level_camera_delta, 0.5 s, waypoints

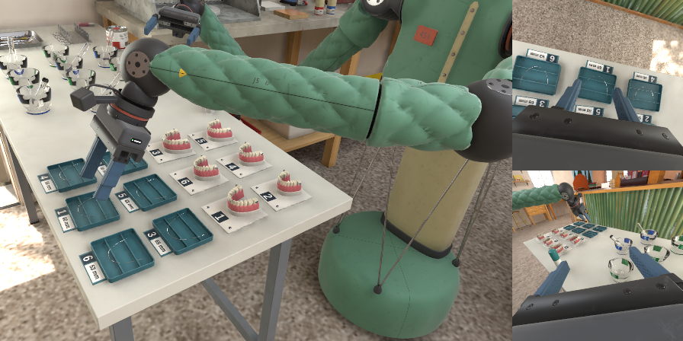R -217 303 1131, -17 21 -96, -98 -12 14, 110. L -232 392 543, -42 86 -28, -58 -2 81, 59. Camera 451, 4 54 84, 100 -8 0

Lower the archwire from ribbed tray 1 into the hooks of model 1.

R500500500500500500500 L492519496499504498500
